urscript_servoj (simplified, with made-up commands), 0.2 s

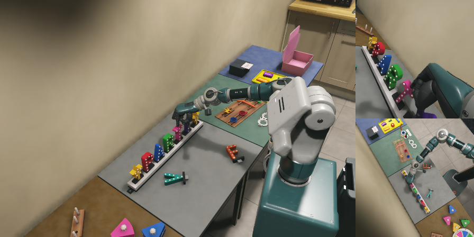R joints 40 85 -59 85 -39 25 122, 545 -448 133, 29 19 -94, 90 29 34, 0, tips 21 44 80, 17 47 124, 6 44 75, -10 40 66, -23 38 60. Torso joints 681. Base. Camera 125 501 1045, 31 -70 -64, -93 -38 -4
servoj([0.6906, 1.4797, -1.0365, 1.4801, -0.6891, 0.4309, 2.1332])
rq_move(255)
set_thumb([0.021, 0.044, 0.080])
set_index([0.017, 0.047, 0.124])
set_middle([0.006, 0.044, 0.075])
set_ring([-0.010, 0.040, 0.066])
set_little([-0.023, 0.038, 0.060])
set_torso([0.681])
set_base([0.000, 0.000, 0.0000])

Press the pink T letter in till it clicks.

servoj([0.6625, 1.4592, -1.0384, 1.4572, -0.6510, 0.4230, 2.0785])
set_index([0.017, 0.048, 0.125])
set_little([-0.023, 0.038, 0.059])
set_base([0.000, 0.000, -0.0002])
